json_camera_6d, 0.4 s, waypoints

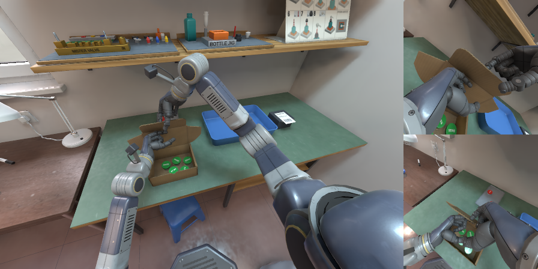R -146 -39 513, -27 90 33, -49 -42 76, 30, tips 15 17 124, 15 81 125, 7 43 75, -10 41 66, -22 39 60. L -143 7 580, 72 -34 60, 68 51 -52, 27, tips 15 -17 124, 15 -73 125, 6 -44 74, -10 -40 66, -22 -39 59. Base. Head -16 44. Camera 623, 0 -72 -70
{"right": {"position": [-0.146, -0.039, 0.513], "rotation": [-0.827, -0.045, -0.561, -0.493, -0.423, 0.760], "gripper": 0.030, "thumb": [0.015, 0.017, 0.124], "index": [0.015, 0.081, 0.125], "middle": [0.007, 0.043, 0.075], "ring": [-0.010, 0.041, 0.066], "little": [-0.022, 0.039, 0.060]}, "left": {"position": [-0.143, 0.007, 0.580], "rotation": [0.128, -0.789, -0.601, 0.682, 0.510, -0.524], "gripper": 0.027, "thumb": [0.015, -0.017, 0.124], "index": [0.015, -0.073, 0.125], "middle": [0.006, -0.044, 0.074], "ring": [-0.010, -0.040, 0.066], "little": [-0.022, -0.039, 0.059]}, "base": [0.000, 0.000, 0.000], "head": [-0.282, 0.767]}

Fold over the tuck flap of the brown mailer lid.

{"right": {"position": [-0.138, 0.003, 0.509], "rotation": [-0.852, -0.107, -0.512, -0.457, -0.322, 0.829], "gripper": 0.027, "thumb": [0.015, 0.017, 0.124], "index": [0.015, 0.073, 0.125], "middle": [0.007, 0.043, 0.074], "ring": [-0.010, 0.040, 0.066], "little": [-0.021, 0.039, 0.060]}, "left": {"position": [-0.134, 0.024, 0.597], "rotation": [0.131, -0.795, -0.592, 0.687, 0.504, -0.524], "gripper": 0.028, "thumb": [0.014, -0.017, 0.124], "index": [0.015, -0.078, 0.125], "middle": [0.006, -0.044, 0.074], "ring": [-0.010, -0.040, 0.066], "little": [-0.021, -0.039, 0.059]}, "base": [0.000, 0.000, 0.000], "head": [-0.282, 0.767]}
